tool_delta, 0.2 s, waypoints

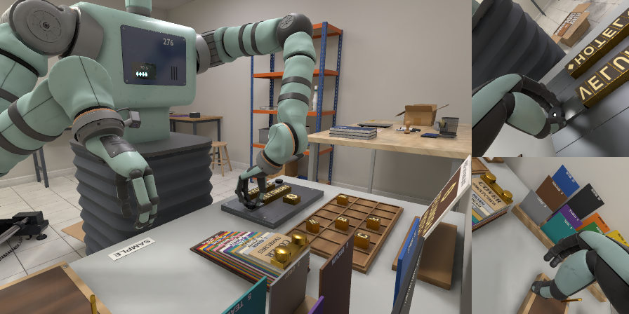R -141 161 346, 0 100 0, 76 0 -65, 33, tips 12 16 104, 18 62 105, 4 62 105. L 40 267 648, 0 100 0, 83 0 -56, 15, tips 14 -26 104, 20 -52 105, 5 -54 105. Base. Camera 303, 0 22 98, 100 0 0

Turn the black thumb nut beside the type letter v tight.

R500499499500500500501t500500500i500501500m500499500 L497500500500500532486t499478491i498508497m499509496 B500500500
